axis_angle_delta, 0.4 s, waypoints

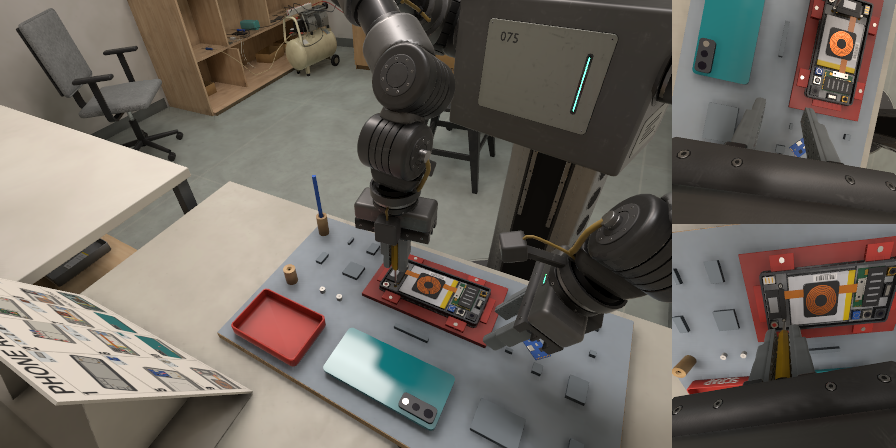R 523 13 87, 0 0 -100, -39 92 0, 14. L 526 197 101, 13 -45 -88, -96 -27 0, 42. Camera 849 308 552, -45 -61 -65, -74 66 -10

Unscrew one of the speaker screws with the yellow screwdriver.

right position: 0.1 -0.2 -0.3; rotation: 0.00 0.00 1.00 59.7; gripper: 0.0
left position: 0.0 0.0 0.0; rotation: 0.00 1.00 -0.08 0.5
